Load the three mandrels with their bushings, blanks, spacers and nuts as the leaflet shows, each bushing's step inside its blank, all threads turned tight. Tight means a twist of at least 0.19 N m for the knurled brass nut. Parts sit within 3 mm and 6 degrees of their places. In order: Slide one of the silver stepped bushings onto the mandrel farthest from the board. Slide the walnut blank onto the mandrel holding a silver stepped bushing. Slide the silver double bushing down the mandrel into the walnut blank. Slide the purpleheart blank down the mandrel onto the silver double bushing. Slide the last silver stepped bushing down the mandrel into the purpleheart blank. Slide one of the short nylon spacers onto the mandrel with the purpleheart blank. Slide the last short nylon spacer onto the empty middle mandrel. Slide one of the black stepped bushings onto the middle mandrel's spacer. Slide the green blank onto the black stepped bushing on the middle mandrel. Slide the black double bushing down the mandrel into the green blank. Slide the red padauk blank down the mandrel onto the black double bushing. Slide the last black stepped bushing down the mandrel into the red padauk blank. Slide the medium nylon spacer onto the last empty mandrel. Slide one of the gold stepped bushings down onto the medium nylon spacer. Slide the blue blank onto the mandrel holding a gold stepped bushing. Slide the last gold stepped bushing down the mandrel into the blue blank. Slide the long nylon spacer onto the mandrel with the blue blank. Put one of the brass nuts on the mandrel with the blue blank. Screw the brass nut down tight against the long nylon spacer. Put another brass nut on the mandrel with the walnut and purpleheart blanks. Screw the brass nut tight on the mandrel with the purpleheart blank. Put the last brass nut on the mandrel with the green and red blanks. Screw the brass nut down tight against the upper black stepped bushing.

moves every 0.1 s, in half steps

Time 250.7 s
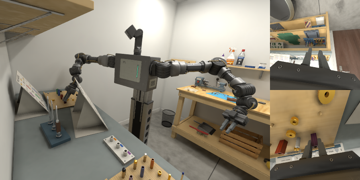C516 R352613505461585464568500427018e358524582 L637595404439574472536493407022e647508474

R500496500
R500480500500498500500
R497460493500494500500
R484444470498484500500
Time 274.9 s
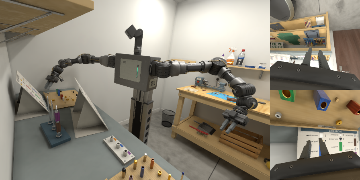C516 R295599532477578442593499463026e366525599 L637595404439574472535493407022e647507474

R433542598502510500500
R441538587502508500500
R451532571502506500500
R467522548
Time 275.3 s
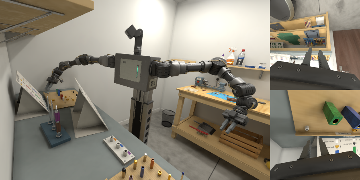C516 R284607549475579444591500459026e363527594 L637595404439574472535493407022e647507474

R482510525500504500500
R494504509
hold
hold
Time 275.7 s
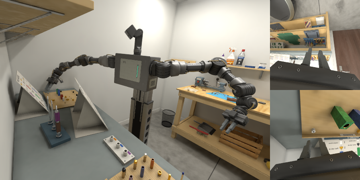C516 R281608552474579444590500457026e362528592 L637595404439574472535493407022e647507474

hold
hold
hold
R502514500
R504530501
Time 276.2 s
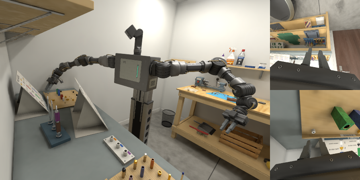C516 R282610552474579444590500457026e362529592 L637595404439574472536493407022e647507474

R504540501
R502540500
R500532500
R500522500
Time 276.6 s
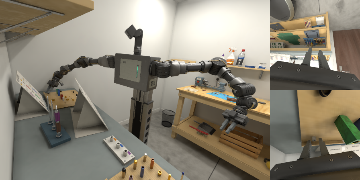C516 R282617553474579444590499457026e362533590 L637595404439574472536493407022e647507474

R500510502
hold
hold
R500500498500500500482
hold
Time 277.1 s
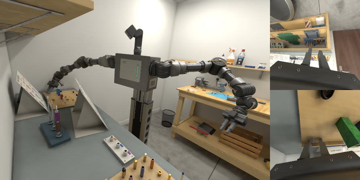C516 R282618553474579444590500457026e362533589 L637595404439574472536493407022e647507474

hold
hold
R500496500
R500480500
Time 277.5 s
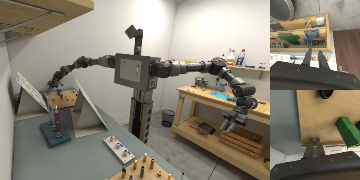C516 R282618553474579444590500457012e362533589 L637595404439574472536493407022e647507474

R503462495
R520448476500498500500
R541444448500494500500
R558448427502492500500
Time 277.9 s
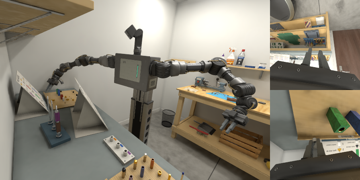C516 R285609548474579444591500458012e364528595 L637595404439574472536493407022e647507474

R569452413502492500500
R572458408502490500500
R575460406502488500500
R575462406502488500500
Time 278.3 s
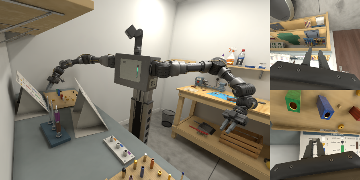C516 R299600531477579444593502464012e367525601 L637595404439574472536493407022e647507474

R575464406502488500500
R575464404502486500500
R573466404502484500500
R573466404502484502500e483484467 Le498500500
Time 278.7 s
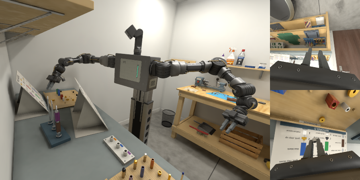C516 R313593512481580443596503472012e365524598 L637595404439574472536493407022e647507474

R575468404502484502500
R575464404502484500500
R577468405504484499500
R575466404502484500500
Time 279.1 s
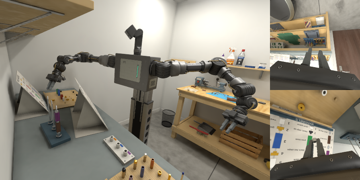C516 R328587493486581443598504482012e361520589 L637595404439574472536493407022e647507474

R575468404502484500500
R575468406500484500500
R575468404500484498500e479470419
R575468404500484498500
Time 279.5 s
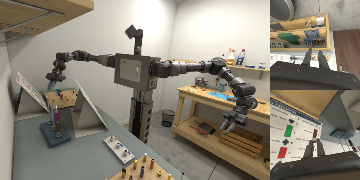C516 R343581475492581442600504493012e357516575 L637595404439574472536493407022e647507474

R575468404500484498500
R577468403500484500500
R575470404498484498500
R575472404498486498500e501470404
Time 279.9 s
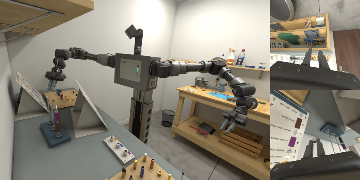C516 R358574456499581442600504504012e354511557 L637595404439574472536493407022e647507474

R575474404498486498500
R575472404498486498500
R577474403497486497500
R577478403497488497500
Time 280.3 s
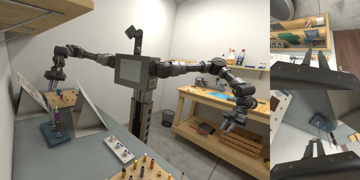C516 R372569437506581441599502513012e356506538 L637595404439574472536493407022e647508474

R575480402497488497500e527480398
R574482402498488498500e534480397
R575484402496488499500
R575490402496490499500
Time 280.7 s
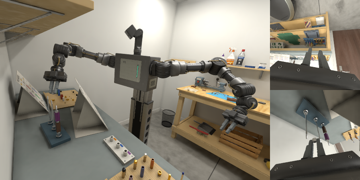C516 R387566418512580441598500521012e362503518 L637595404439574472536493407022e647507474

R576492400496490499500
R574500400498490500500
R571506405498492500500e560500407
R559510419
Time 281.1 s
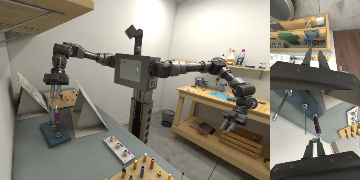C516 R400566400517579441596500527012e373504498 L637595404439574472536493407022e647507474

R545510438500496500500
R526508465
hold
R500500498
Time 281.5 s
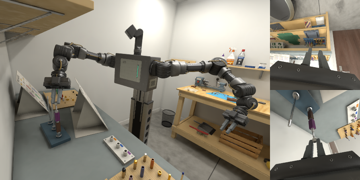C516 R408568389518579442596500529012e379505490 L637595404439574472536493407022e647507474

hold
hold
hold
hold
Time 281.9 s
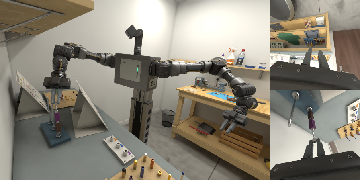C516 R408567389518579441596500529012e379505490 L637595404439574472536493407022e647507474

R498504502
R497506503
R497510503
R498510502
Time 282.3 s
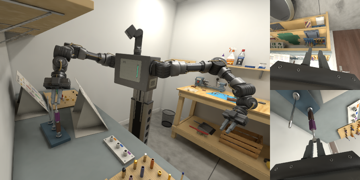C516 R408569390518579441596500529012e379505490 L637595404439574472536493407022e647507474

R500512500
R500512500
R500512502
hold
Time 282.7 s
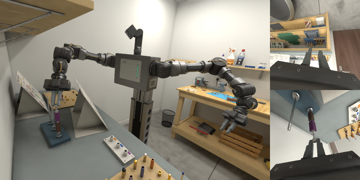C516 R408571389518579441596500529012e379507490 L637595404439574472536493407022e647507474

hold
hold
R500512502
R500524502
R500530502
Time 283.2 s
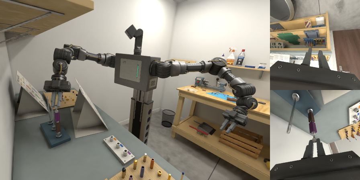C516 R408573389518579441596500529012e379508490 L637595404439574472536493407022e647507474

R500524502
hold
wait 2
R500500502500500500500
hold
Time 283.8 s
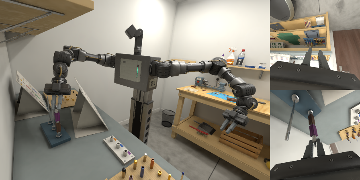C516 R408576389518579441596500529012e379510489 L637595404439574472536493407022e647507474

hold
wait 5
R500500500500500500510
hold
hold
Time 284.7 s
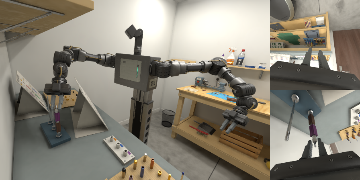C516 R408576389518579441596500529022e378511489 L637595404439574472536493407022e647507474

hold
R499498504
R494492519
R488484536
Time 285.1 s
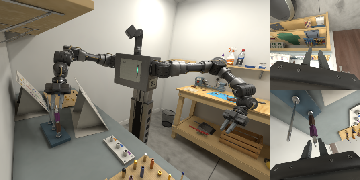C516 R407575391518579441596500529022e378510490 L637595404439574472535493407022e647507474

R481474549502498502500
R473466555501494504504
R455456562500488508500
R439448568499482514500
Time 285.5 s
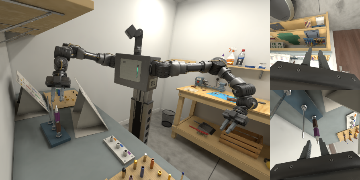C516 R402569401518579442594503533026e371506500 L637595404439574472535493407022e647507474

R425446575498476518500e463452580
R423452579497474522500
R418460580496474526500
R420470580496474528500
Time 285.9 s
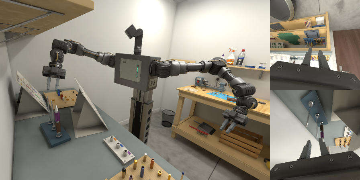C516 R388560416515580442586517547026e364498516 L637595404439574472535493407022e647507474

R422480581493472529500
R426490582493472529500e478488589
R432502583495474532500
R436506582497474532500
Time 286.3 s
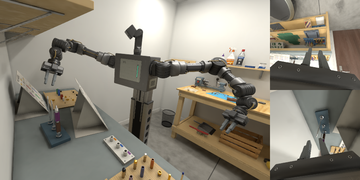C516 R373557432510580441571536561026e359496534 L637595404439574472535493407022e647507474

R440516583499476533500
R442522583501476533500
R448530585503474531500
R452534584505474532500e495510575
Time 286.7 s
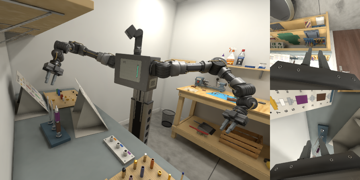C516 R362561448502581442550550571026e357498550 L637595404439574472536493407022e647507474

R456538586507474530500
R462540586509476531500
R466546587512474529500
R470548586514474528500
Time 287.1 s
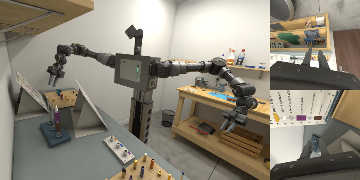C516 R354569465494584446525553581026e356502563 L637595404439574472535493407022e647507474

R474552586517474526500
R478554587519474527500
R484554589519474525500
R488554590522474521500
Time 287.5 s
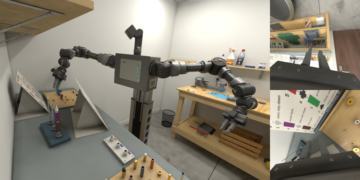C516 R349581484487589456498544590026e357507574 L637595404439574472535493407022e647507474

R492556590522474519500
R496558591524472520500
R502558593525472518500
R507558596525472516500
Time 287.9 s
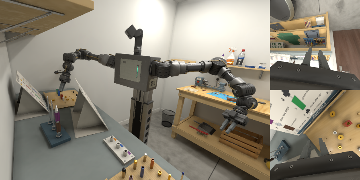C516 R349592502483593468476528593026e359513583 L637595404439574472536493407022e647507474

R512558601525472516500
R517558604523470516500
R526554604522472513500
R533550608520472511500
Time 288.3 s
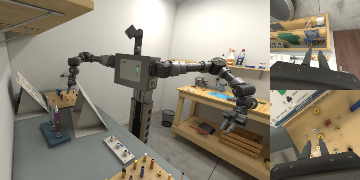C516 R353603523479595478456511589026e363520594 L637595404439574472536493407022e647507474

R540542605516476512500
R543534598512478511500
R543524582508484508500e550526571
R535512561505490505500
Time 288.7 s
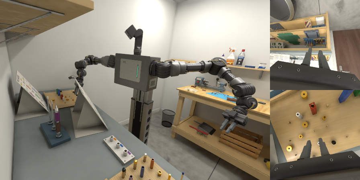C516 R361609541475595482444501583026e373528610 L637595404439574471536493407022e647507474

R521506535
R507502514
hold
hold
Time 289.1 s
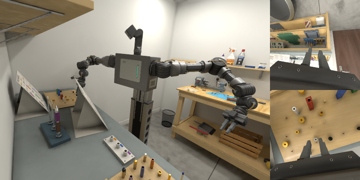C516 R363609544475595482443500582026e377528614 L637595404439574472536493407022e647507474

hold
hold
R500516502
R500530502
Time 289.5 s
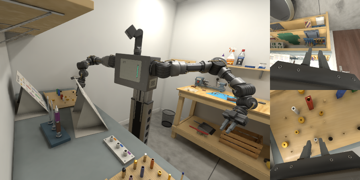C516 R363611544475595482443500582026e377528614 L637595404439574472536493407022e647507474

R500540502
R500538500
R500530500
R500522500
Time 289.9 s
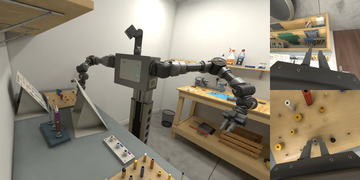C516 R363618544475595483443500582026e376528613 L637595404439574472535493407022e647507474

hold
hold
hold
R500500500500500500482
hold
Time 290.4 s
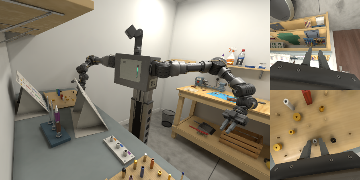C516 R363619544475595482443500582026e376528613 L637595404439574472536493407022e647507474

hold
hold
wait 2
R500498500
R500484500
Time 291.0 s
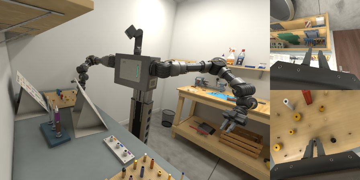C516 R363619544475595483443500582012e375528613 L637595404439574472536493407022e647507474

R497472495
R484468480
R468472462
R451472436498498500500
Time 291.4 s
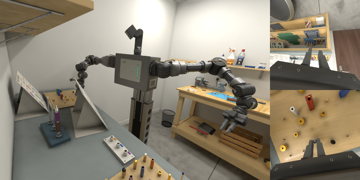C516 R360613541474595482443500582012e373527610 L637595404439574471536493407022e647507474

R445468416496498499500
R446462402494498499500
R454460395492498498500
R463458391490496498500
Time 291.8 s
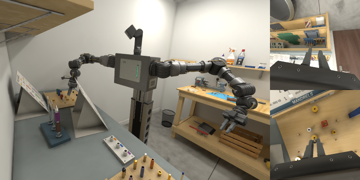C516 R350606523476595479442504581012e364523595 L637595404439574472536493407022e647507474

R472456389490496498500
R482454389490496498500
R490454389490496498500e474466416
R500452389490496498500
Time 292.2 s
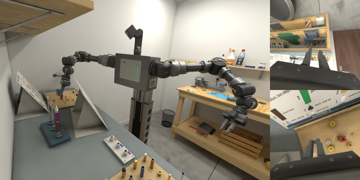C516 R346598501479594472440510579012e357518579 L637595404439574472535493407022e647507474

R507450389490494498500
R517452389492494498500
R524454393494494499500
R532454394
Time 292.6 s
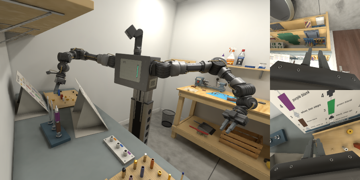C516 R348589480481592467437515576012e355512562 L637595404439574472536493407022e647507474

R540452396500494502500
R546454398502494502500e511454390
R549456400503494503500e517456389
R554458406505494503500e526458387
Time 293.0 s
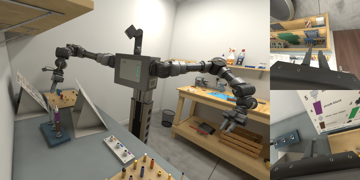C516 R356580459481592466434514574012e356504540 L637595404439574472536493407022e647507474

R560460407507494504500e535460383
R562464407507494504500e545458383
R564464408509494504500e557446384
R567468411509494504500e569444386
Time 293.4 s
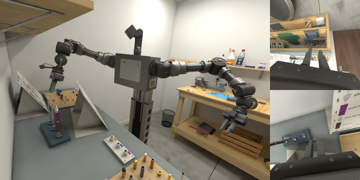C516 R368573441480594471431508572012e364495518 L637595404439574472536493407022e647507474

R569468411509496504500e580442391
R571476412507496504500e583460396
R572478410507496504500e585478398
R568488409506496501500e583494406
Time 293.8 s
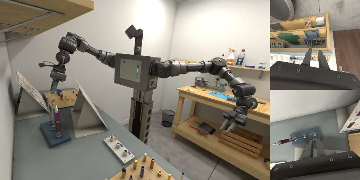C516 R382567424479595476429502570012e380487497 L637595404439574472536493407022e647507474

R564496408504496501500
R551504419502496500500
R535508438
R516508465
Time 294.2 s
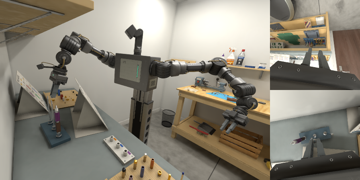C516 R392567409479595478427500569012e395489482 L637596404439574472536493407022e647507474

R505504485
hold
R500500500
hold
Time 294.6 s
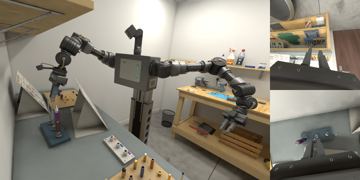C516 R393568406479595477427500569012e397490480 L637595404439574472535493407022e647507474

hold
R500502500
R500504500
R500508500
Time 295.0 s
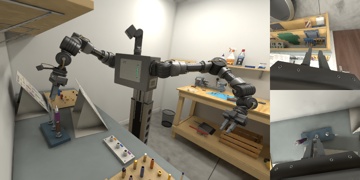C516 R394569406479595477427500569012e397490480 L637595404439574472536493407022e647507474

R500510500
R500512500
R500512500
R500510500
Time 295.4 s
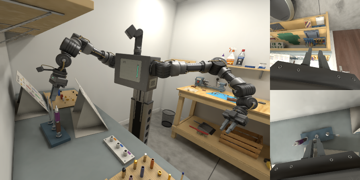C516 R394570405479595477427500569012e396491480 L637595404439574472536493407022e647507474

R500508500
hold
hold
hold
hold
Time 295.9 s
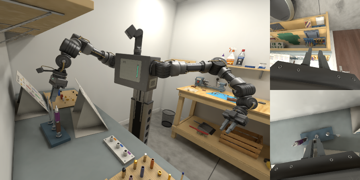C516 R393571405479595477427500569012e396492479 L637595404439574472535493407022e647507474

R500520500
R500544500
R500574500
R500592500
